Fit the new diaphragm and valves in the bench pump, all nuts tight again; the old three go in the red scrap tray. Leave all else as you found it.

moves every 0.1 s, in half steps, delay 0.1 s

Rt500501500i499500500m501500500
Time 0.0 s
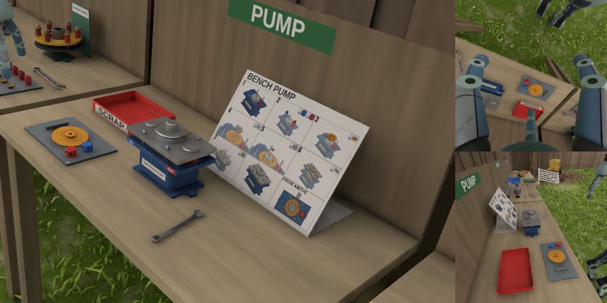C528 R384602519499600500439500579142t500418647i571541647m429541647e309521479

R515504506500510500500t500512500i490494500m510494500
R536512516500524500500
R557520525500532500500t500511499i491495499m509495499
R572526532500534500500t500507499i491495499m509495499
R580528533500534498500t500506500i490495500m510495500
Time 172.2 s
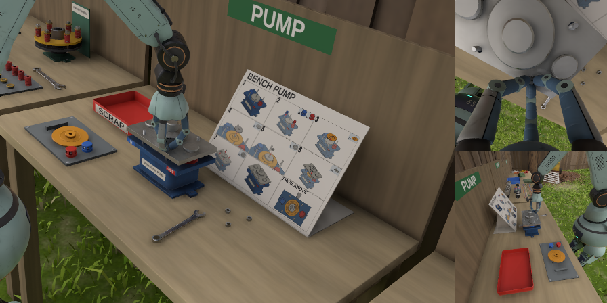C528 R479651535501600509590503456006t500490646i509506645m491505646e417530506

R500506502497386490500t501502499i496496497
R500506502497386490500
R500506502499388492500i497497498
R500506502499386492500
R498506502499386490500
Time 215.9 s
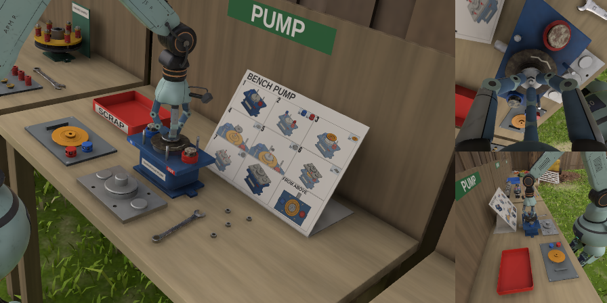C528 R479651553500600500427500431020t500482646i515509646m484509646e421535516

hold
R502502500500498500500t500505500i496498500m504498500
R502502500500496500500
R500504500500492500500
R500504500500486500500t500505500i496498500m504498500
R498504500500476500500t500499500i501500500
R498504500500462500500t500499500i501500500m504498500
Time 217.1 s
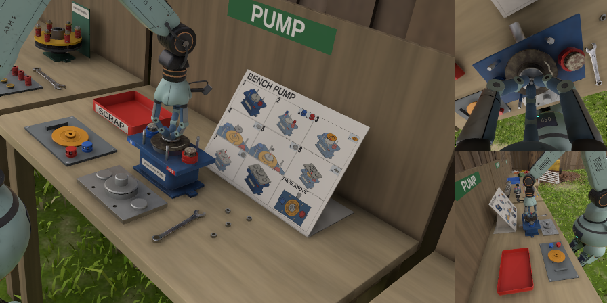C528 R479651553500600500512500401007t500488646i509508646m491504645e421535516

R500502500500474500500i496494498m505498498
hold
hold
R498502500498474500500
R500502500498442500500i496494497
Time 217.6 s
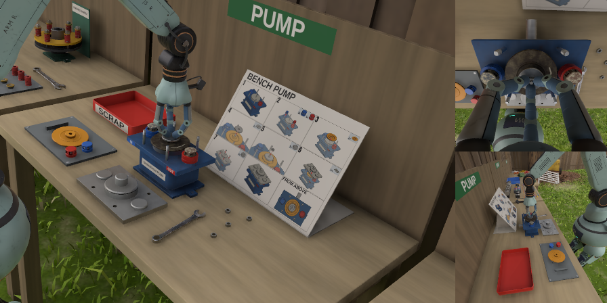C528 R479651553500600500525500403007t500488646i510508646m491504645e421535516

R500504502500414500500
R500504502500396500500
R498502500498388500500m504499498
R498502502498388500500
R498504502498388500500i496493497m505498498
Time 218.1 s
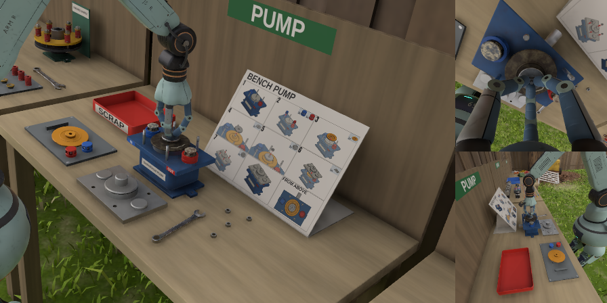C528 R479651553501600500594499466007t500489645i509508646m490505646e421535516

R498504500500386500500t500503499m504498498
R498504500500386502500i497494498
R498504502498386500500m504499498
R498504502498386500500
R498504500498386500500i498495498
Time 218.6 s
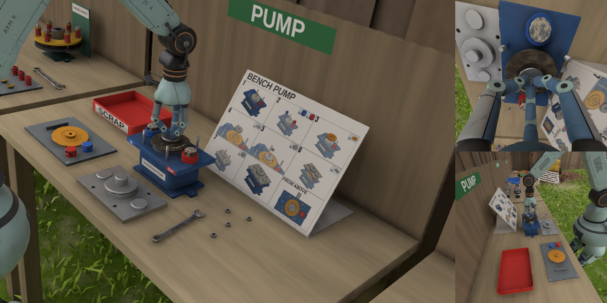C528 R479651553501600500583499556007t500489646i509507645m489505646e421535516

R498504500498386500500
R498504500498386500500t499503499
R498504500498386500500t499503499i499496499
R498504500498388500500
R498504500498386500500
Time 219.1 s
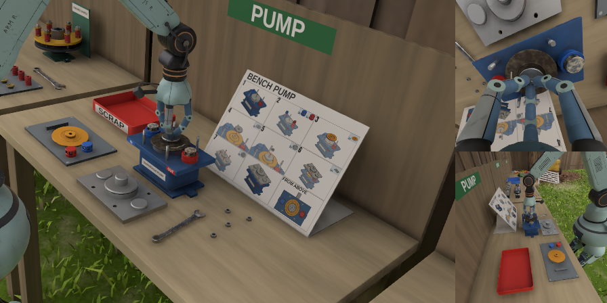C528 R479651553501600500483500598007t500488646i509507645m489505646e421535516

R498504500498386500500
R498504500498386502500
R498504500498386502500
R498504500500386500500t499504498m506499498
R498504500500388500500
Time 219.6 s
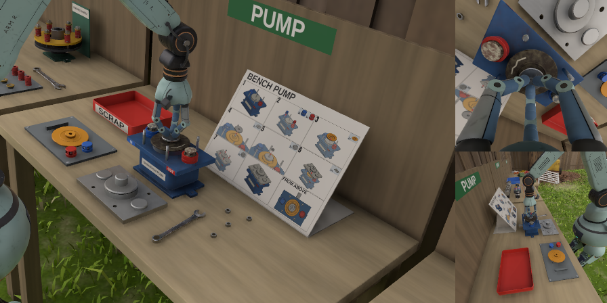C528 R479651553500600500410500543007t500488646i509507645m490504645e421535516

R498504498498388500500
R498504498498394500500
R498504500500432500500
R498504500500474500500
Rt499504498i497498498m504499498
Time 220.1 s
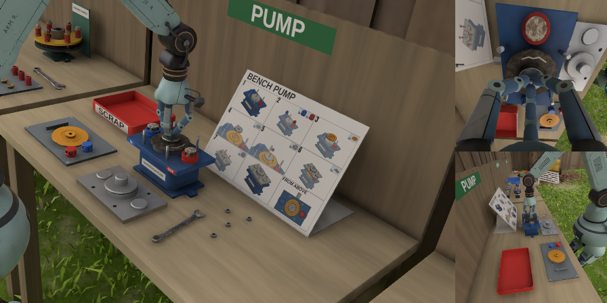C528 R479651553500600500407500464007t500488646i510506646m491504645e421535516

hold
Rt500503499i497499499m503499499
R498498498500506500500t500501500i499499500m501500500
R498492498500520500500t500499500i501500500m499501500
R500492498500556502500t500498500i502501500m498501500
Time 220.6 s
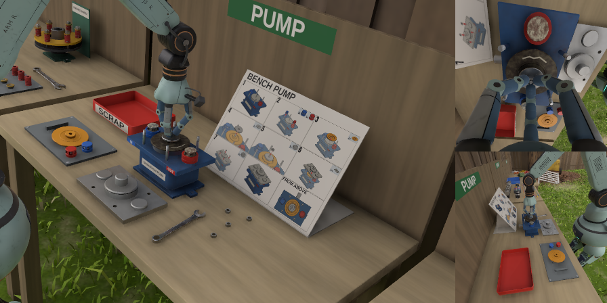C528 R479650553501600500405501470007t500488646i510506646m491505645e420534515

R500494500500592502500i502501500m498501500
R500496500500610500500m498501501
R500496500500612500500t500499500i501500501m498502501
R500496500502612500500t500499500i501500501m498502501
R500498500502612500500i501500501
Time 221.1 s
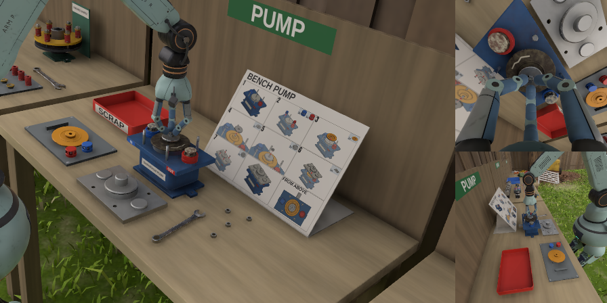C528 R479649553500600500428500569013t500485646i512507646m488507646e420534515

R500500500500612500500i501500500
R500500500500612500500
R500500500502612500500
R500500500502612500500
R500500500502612502500
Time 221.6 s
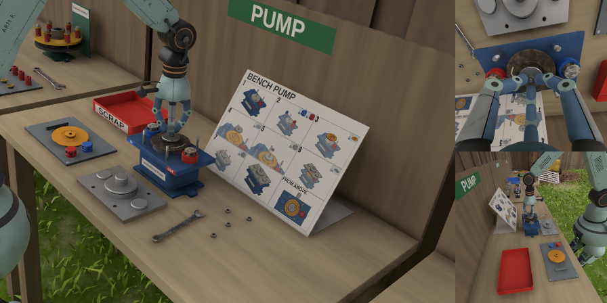C528 R479649553500600500523500597014t500485646i513507646m487507646e419534515

R500500500502612502500
R500500500500612500500
R500500500500612500500
R500500500502612500500
R500500500502612500500
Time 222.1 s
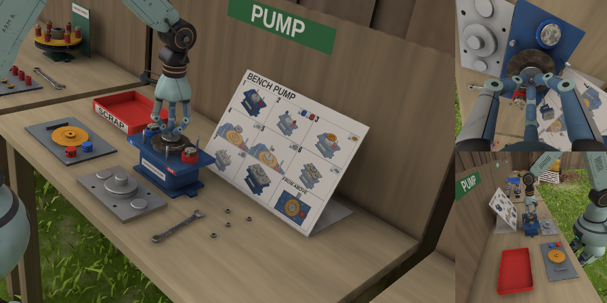C528 R479649553500600500596500528014t500485646i513507646m487507646e420534515

R500500500500612502500
R500500500500612502500
R500502500502612500500
R500502500502612500500
R500502500500610500500
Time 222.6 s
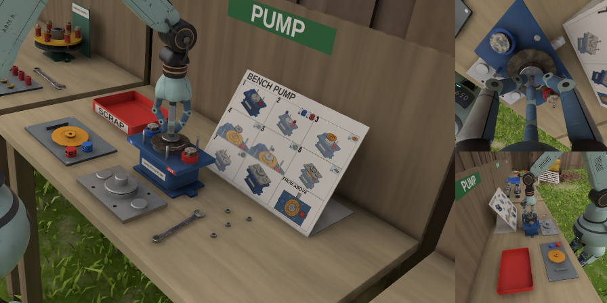C528 R479649553500600500579500439014t500485646i513507646m487507646e420534515

R500504500500612500500
R500504500500612500500
R500504500502606500500
R500508500502582500500
R500512500500552500500
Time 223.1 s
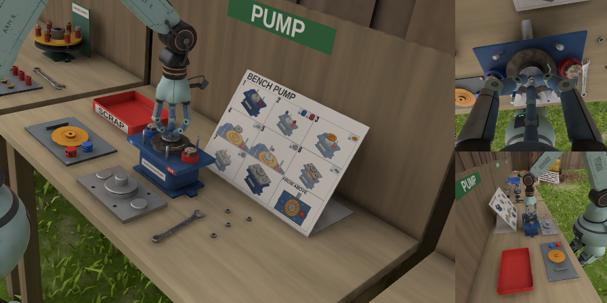C528 R479651553500600500491500400014t500485646i513507646m487507646e420535515

R500508500500524500500
R500502500500506500500
R500502500m499501500
R500502500500500500500
Rt500504501i496498501m503498501
R500502500500492500500t500504500
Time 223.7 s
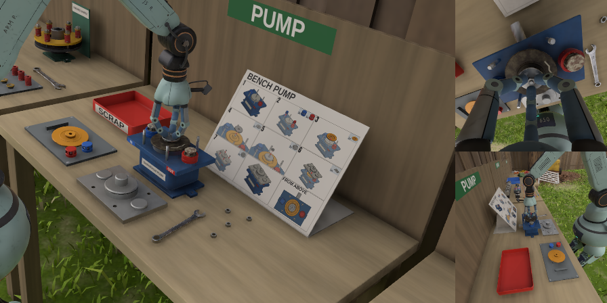C528 R479651553500600500485500401013t500485646i513507646m487508646e421535516

R500502500500482500500t500505500i496498500
R500504500498474500500t500500499i501500499m505497499
R498504500498462500500t500504498i496497498m504498498
R500504500500430500500t500506497i493495496m507497496
R500504500500402500500i492494496m505498497
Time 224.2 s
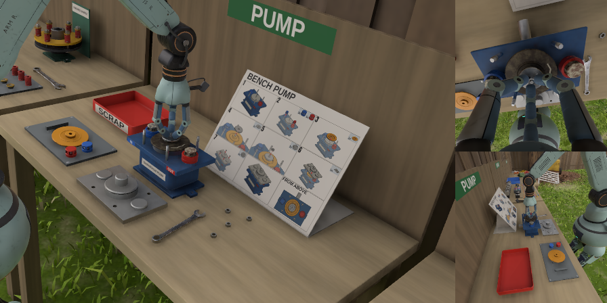C528 R479651553500600500519500402009t500487647i511508647m490505647e421535516

R500504500498390500500
R500502502498386500500i494494497
R500502502500388500500i494493497m506498497
R500502500500386500500
R500502500498384500500
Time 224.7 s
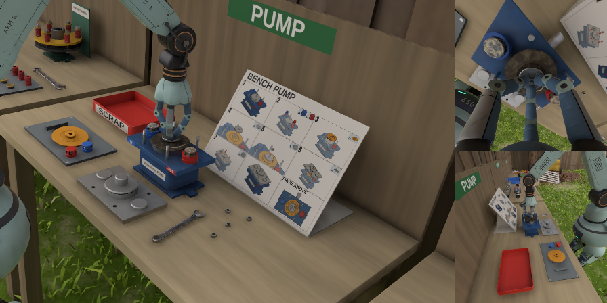C528 R479651553500600500597500475009t500488646i511508647m490506647e421535515

R498504502498384500500
R498504502498386500500
R498502500498386500500
R498504500498386500500
R498504500498386500500i495492496m508498496
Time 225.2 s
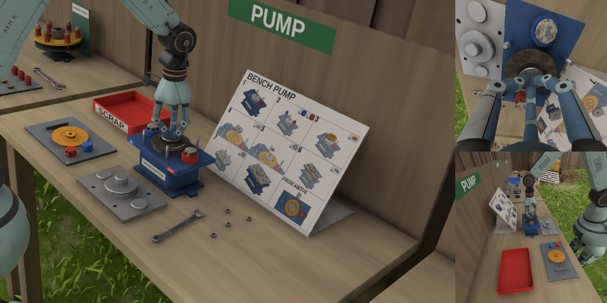C528 R479651553501600500569500572009t500488646i510508647m489506647e421535516

R498504500498386502500
R498504500498386502500
R498502500500384500500
R496502500500386500500
R496504500498386500500i495495497m507498497
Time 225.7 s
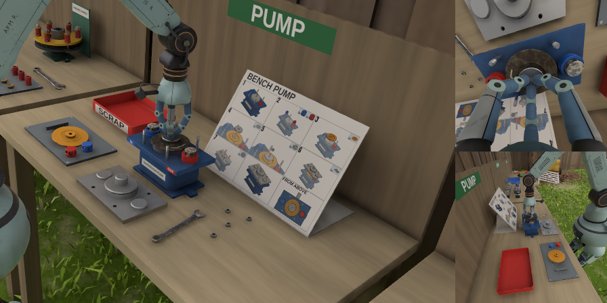C528 R479651553500600501482500598008t500488647i510506646m490506646e421535515

R498504500498386500500
R498502500498388500500
R498502500498386500500
R498504500498386500500
R498504498500386500500
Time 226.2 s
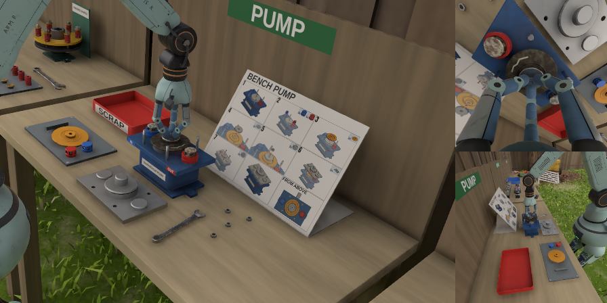C528 R479651553500600500403500524008t500487647i511506647m490506646e421535516

R498504498500386500500
R498502500498394500500
R498504500498434500500
R498504500500474500500
Ri493497497m506497498
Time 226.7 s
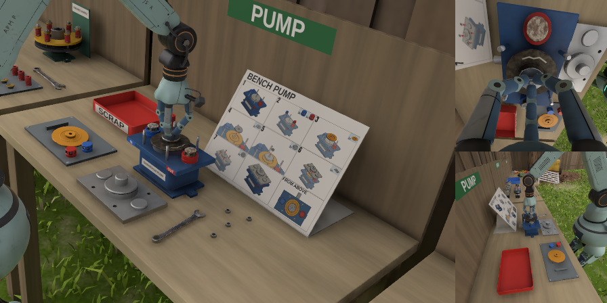C528 R479651553500600500407500464008t500487647i511505647m491506646e421535516

hold
R498502498t500504498i495498497m504498498
R498498498500506500500t500501499i498499499m501499499
R498494498500520500500t500499500i501500500m499501499
R500492500500556502500t500497500i503501500m498502500
R500492500500592502500t500498500
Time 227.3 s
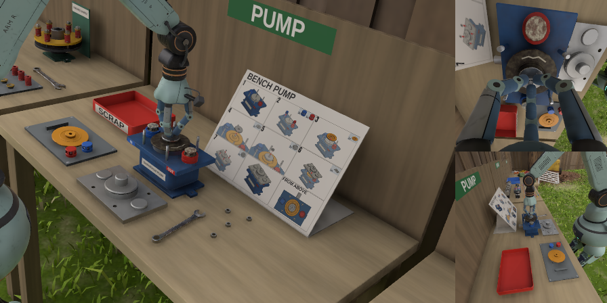C528 R479650553500600500403500475009t500486647i511506646m490506646e420534515

R500496500500608500500m498501500
R500496500500612500500i501501500m498501500
R500498500502612500500i500501500
R500498500502612500500
R500500500500612500500
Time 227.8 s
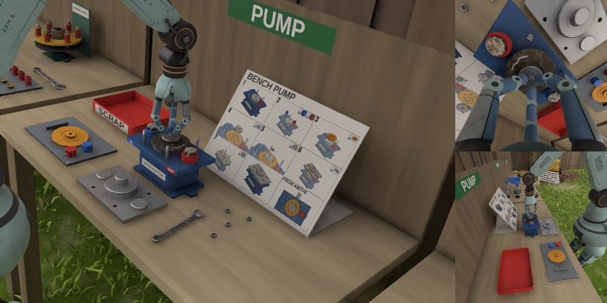C528 R479649553500600500428500569014t500485647i514507646m488508646e420534515

R500500500500610500500
R500500500502614500500
R500500500502612500500m499500500
R500500500502612502500
R500500500502612502500
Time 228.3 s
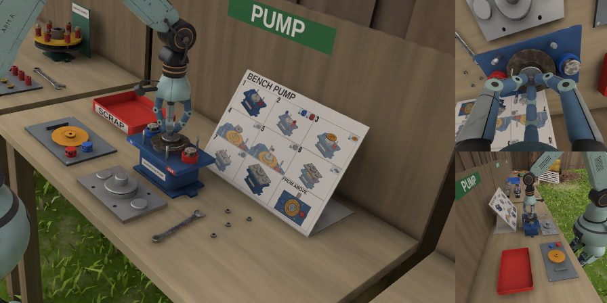C528 R479649553500600500533500594015t500485647i514507646m487508646e420534515

R502500500500612500500
R500500500500610500500
R500500500502612500500
R500500500502612500500
R500500500500612502500
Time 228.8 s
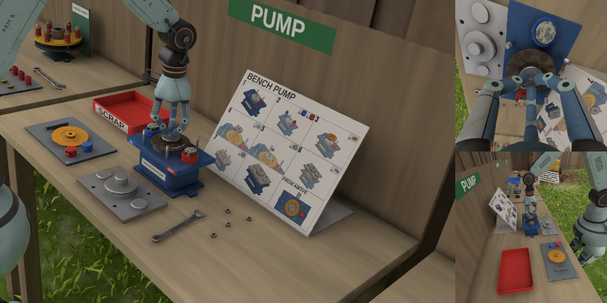C528 R479649553500600500598500518015t500485647i514507646m487508646e420534515

R500500500500612502500
R500500500502612500500
R500502500502612500500
R500502500500612500500
R500504500500612500500
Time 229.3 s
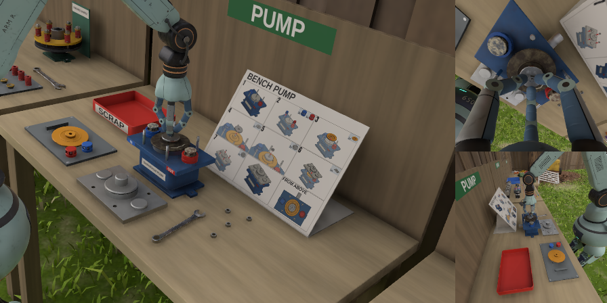C528 R479649553500600500565500424015t500485647i514507646m487508646e420534515

R500504500502612500500
R500504500502608500500
R500508500500582500500
R500512500500552500500
R500510500500526500500
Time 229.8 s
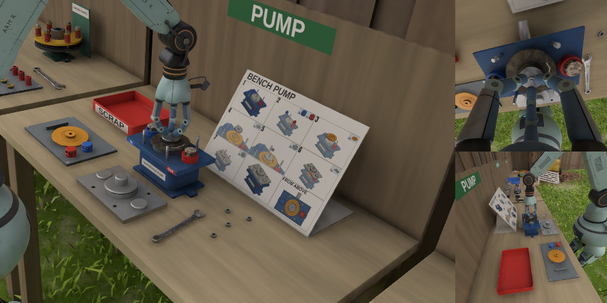C528 R479651553500600500492500400015t500485647i514507646m487508646e421535516

hold
hold
hold
R500502500500490500500t500503500i497499500m502498500
R500502500500482500500t500505500i496498500m503498500
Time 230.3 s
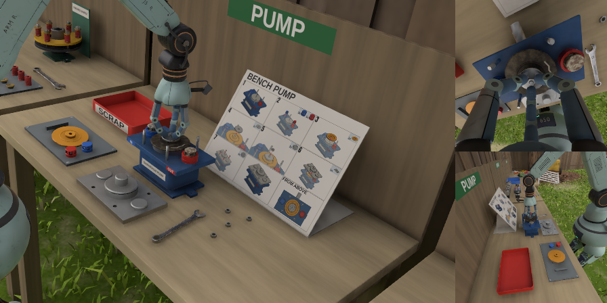C528 R479651553500600500485500401015t500485647i513507646m487508646e421535516

R500502500500472500500i496498500m504498500
R498502500498460500500t500499500i501500500m504498500
R498502500498432500500t500502499i499499499m501500500
R498502500498402500500t500505498i495496497m504498498
R500502500500388500500t500507497i492494496m504498497
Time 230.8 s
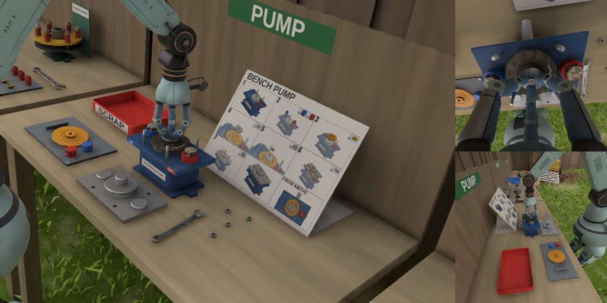C528 R479651553500600500528500404011t500487647i512509647m489506647e421535516

R500502500500388500500t500506498
R500502500498388500500i494494497m505497497
R500502500498388500500
R500502500498386500500t500504498
R500502500500388500500
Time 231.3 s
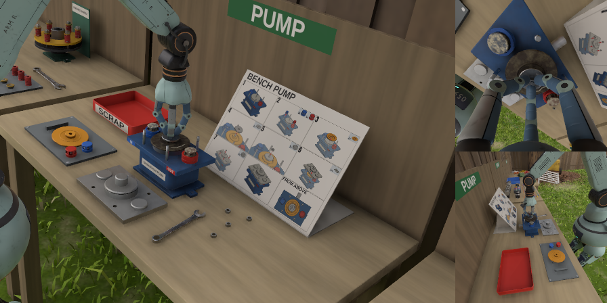C528 R479651553500600500597500476009t500489647i511508647m489506646e421535516

R500502500500386500500
R500502500498388500500
R498502502498390500500
R498502502498388500500i495493497m506498498
R498502500500388500500
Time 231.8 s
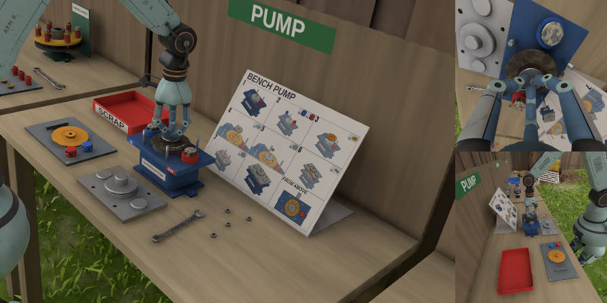C528 R479651553500600500561500579009t500488647i510508647m488506646e421535516

R498502500500388500500
R498502500498388500500
R498502500498390500500
R498502500498388500500
R498502500500388500500i496496498m507499497
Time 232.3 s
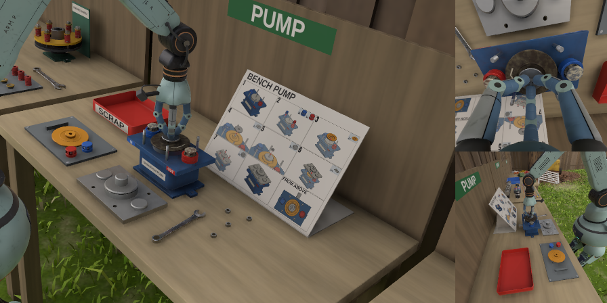C528 R479651553500600500462500592009t500488647i510506646m488506647e421535516

R498502500500388500500
R498502500498386500500
R498502500498386500500
R498502500500390500500
R498502500500388500500
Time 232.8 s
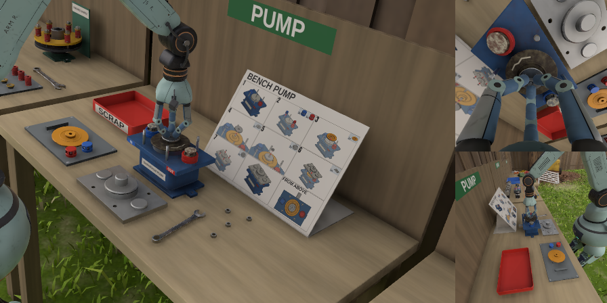C528 R479651553500600500403500524009t500487647i511506647m489506646e421535516

R498502500498394500500
R498502500498434500500
R498502498500478500500
Rm505498498
hold
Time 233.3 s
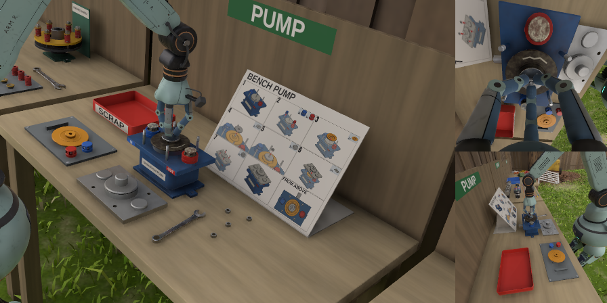C528 R479651553500600500407500463009t500487647i511506647m490506646e421535516

R498500500t500504498i496498498m504498498
R498496500500508500500t500501499i499499499m501499499
R498492498500520500500t500499500i501501500m499501500
R498490498500556500500t500498500i502501500m498502500
R500492500500592500500t500498500
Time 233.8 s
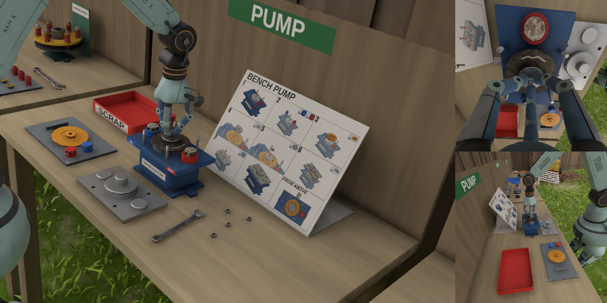C528 R479650553500600500402500483011t500486647i512506647m489507646e420534515

R500496502502610500500i502501500m499501500
R500496500502612500500m499500500
R500496500500612500500
R500498500500612502500
R500500500502612500500m499500501
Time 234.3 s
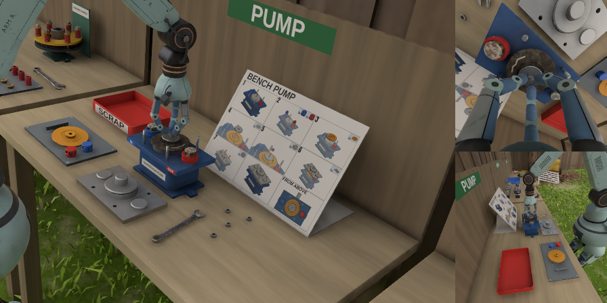C528 R479649553500600500444500583015t500484647i514507647m488507646e420534515

R502500500502612500500i499500500
R500500500502610500500
R500502500500614502500
R500500500500612502500
R500500500500612500500
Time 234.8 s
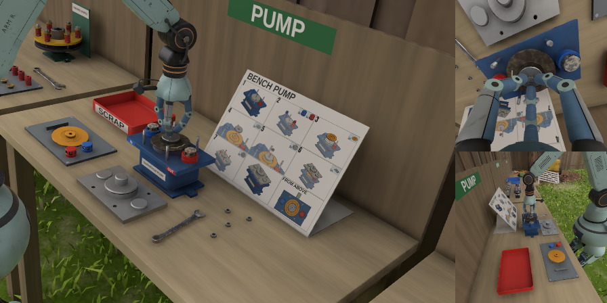C528 R479649553500600500543500591015t500484647i513507647m487508647e420534515

R500500500502612500500
R500500500502614500500
R500500500500614500500
R500500500500612500500
R500500500502612500500
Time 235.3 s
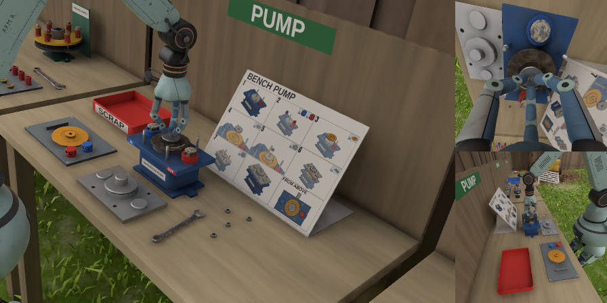C528 R479649553500600500600500507015t500484647i513507647m487508647e420534515

R500500500502610500500
R500500500502610500500
R500502500502612500500
R500502500500612500500
R500502500500612502500
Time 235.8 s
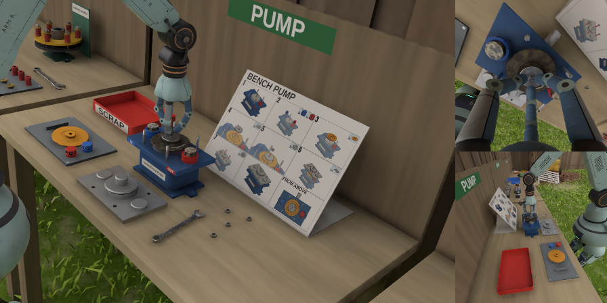C528 R479649553500600500565500424015t500484647i513507647m487508647e420534515

R500504500502612500500
R500506500502606500500
R500508500500582500500
R500512500500552500500
R500508500500526500500
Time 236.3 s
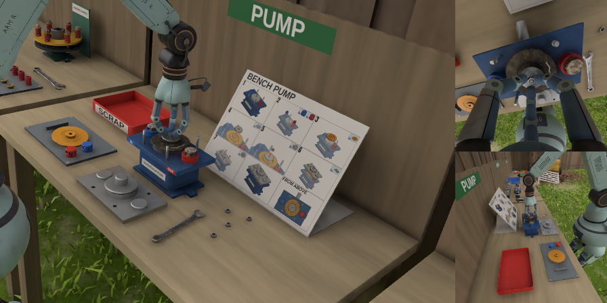C528 R479651553500600500488500401015t500484647i513507647m487508647e421535516

hold
R500502500
hold
R500502500500498500500t500506500i495497500m505497500
R500502500500492500500
R500502500500484500500t500506500i499500500m505497500
R498504500500474500500t500503498i497498498m502499498
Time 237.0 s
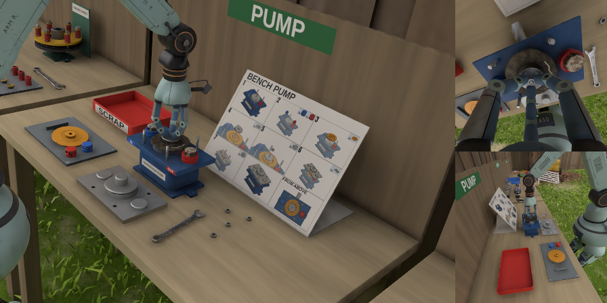C528 R479651553500600500488500401010t500487648i512507648m489506648e421535516

R498504500500460500500t500506497i493495496m507497496
R500504500498430500500i491494496
R500502500498404500500t500506497i493494496
R500502500498390500500
R500502500500386500500
